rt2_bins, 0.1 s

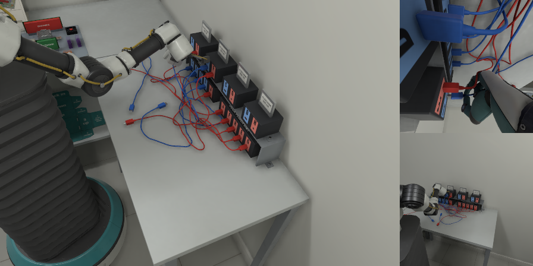R 676 -117 119, 76 65 -7, -26 20 -95, 0, tips 16 38 106, 20 52 109, 7 45 62, -10 43 56, -22 42 51. Base. Camera -85 -905 825, 51 43 -75, 69 -72 6

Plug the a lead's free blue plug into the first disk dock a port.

0 129 128 128 128 128 128 255 128 128 128 128 128 128 128 128 128 128 128 128 128 128 128 128 128 128
